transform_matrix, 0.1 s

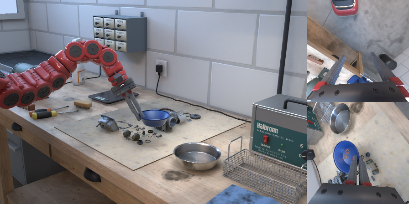R 361 -729 106, -17 -50 -85, -13 87 -48, 4. L 655 168 217, 0 0 -100, 0 100 0, 80. Camera -819 -814 526, 95 3 -30, 3 -100 0
right matrix: -0.976 -0.134 -0.174 0.361 -0.031 0.867 -0.497 -0.729 0.217 -0.480 -0.850 0.106; gripper: 0.004
left matrix: -1.000 0.000 -0.002 0.655 0.000 1.000 0.001 0.168 0.002 0.001 -1.000 0.217; gripper: 0.080

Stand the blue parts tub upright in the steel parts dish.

right matrix: -0.977 -0.102 -0.188 0.334 0.005 0.868 -0.496 -0.759 0.214 -0.486 -0.848 0.107
left matrix: -1.000 0.000 -0.001 0.655 0.000 1.000 0.001 0.169 0.001 0.001 -1.000 0.217
